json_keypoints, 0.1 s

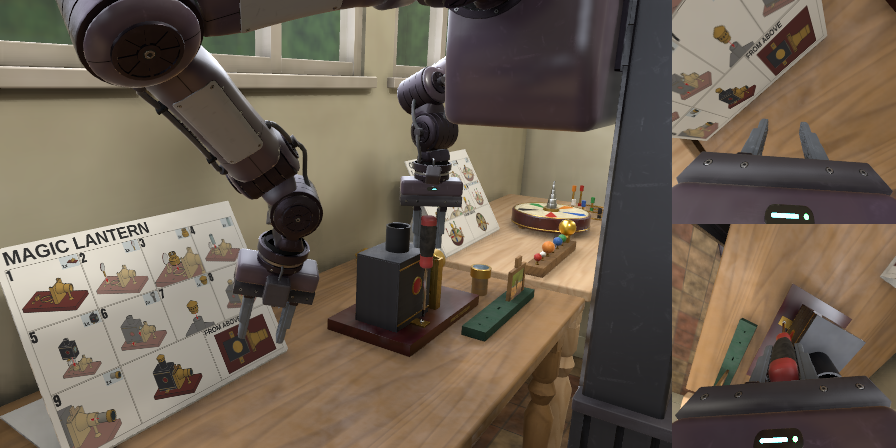R 284 -186 997, 1 -2 -100, 84 55 0, 29. L 350 200 934, 32 -2 -95, -67 -71 -21, 44. Base. Camera -179 750 1292, 57 -78 -25, -81 -59 2
{"right": {"points": [282.9, -183.6, 1116.5, 264.0, -199.9, 996.6, 305.0, -173.0, 996.5]}, "left": {"points": [311.9, 202.6, 1047.5, 328.0, 176.8, 927.0, 371.4, 222.6, 940.3]}, "base": [0.0, 0.0, 0.000]}

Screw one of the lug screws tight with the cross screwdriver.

{"right": {"points": [284.4, -181.7, 1112.0, 275.9, -188.4, 992.1, 295.3, -183.9, 992.1]}, "left": {"points": [311.9, 202.6, 1047.4, 328.1, 176.9, 927.0, 371.5, 222.7, 940.2]}, "base": [-0.1, -0.1, 0.000]}
